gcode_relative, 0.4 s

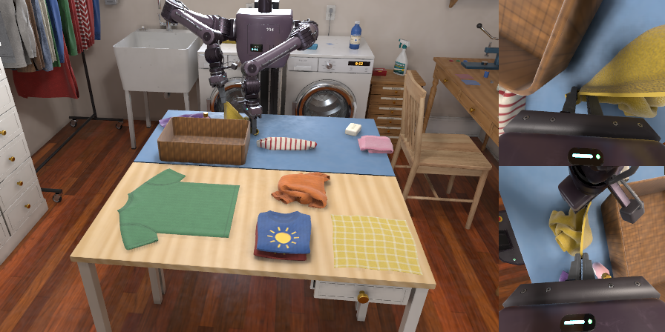R 497 -153 139, 17 22 -96, 98 -14 14, 2. L 556 -12 20, 9 5 -99, -89 -44 -11, 18. Base. Camera 2288 144 870, -85 -8 -51, -10 99 0

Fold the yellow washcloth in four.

T1 G91 G1 X0.0 Y0.0 Z0.0 A0.0 B0.0 C0.0 S3.7
T2 G91 G1 X0.2 Y-0.1 Z-1.2 A-0.3 B-0.2 C-0.1 S9.1
